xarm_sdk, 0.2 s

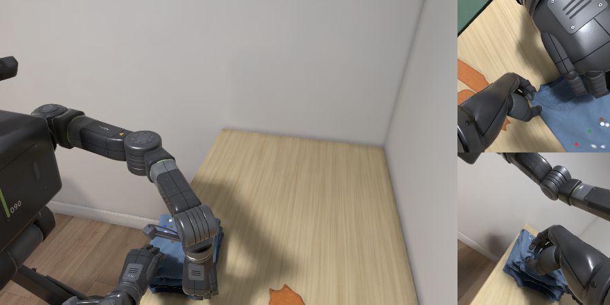R 401 -39 82, -4 62 -79, -5 78 62, 19, tips 15 30 124, 21 64 125, 4 64 125, -13 64 122, -27 66 109. L 541 -39 79, -4 64 -77, -5 76 64, 20, tips 15 -29 125, 21 -64 125, 4 -64 125, -13 -64 122, -28 -66 109. Base. Camera 723 -569 791, -16 83 -54, 98 19 -1
right.set_servo_cartesian([400.6, -38.6, 81.7, 141.8, -0.1, -176.4])
right.set_gripper_position(167)
right.move_thumb(15.1, 29.9, 124.1)
right.move_index(21.1, 63.5, 125.5)
right.move_middle(4.3, 63.9, 124.9)
right.move_ring(-12.6, 64.2, 121.7)
right.move_little(-27.5, 66.3, 108.9)
left.set_servo_cartesian([541.1, -39.1, 79.4, 140.0, 0.3, -176.1])
left.set_gripper_position(174)
left.move_thumb(15.1, -29.4, 124.8)
left.move_index(21.1, -64.0, 125.4)
left.move_middle(3.8, -64.0, 125.2)
left.move_ring(-12.9, -64.0, 121.7)
left.move_little(-27.6, -66.3, 108.9)
base.move(0.0, 0.0, 0.0)

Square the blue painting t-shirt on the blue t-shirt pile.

right.set_servo_cartesian([400.9, -41.4, 81.6, 142.1, -0.1, -176.4])
right.set_gripper_position(169)
right.move_thumb(15.0, 29.4, 124.2)
right.move_middle(4.3, 63.8, 125.0)
right.move_ring(-12.1, 64.1, 121.6)
right.move_little(-27.4, 66.4, 108.9)
left.set_servo_cartesian([541.1, -40.4, 80.8, 140.0, -0.2, -175.7])
left.set_gripper_position(171)
left.move_thumb(15.1, -28.8, 124.1)
left.move_index(21.1, -64.3, 125.8)
left.move_middle(3.8, -63.8, 125.1)
left.move_ring(-12.8, -63.3, 121.7)
left.move_little(-27.5, -66.4, 108.9)
base.move(0.0, 0.1, 0.0)
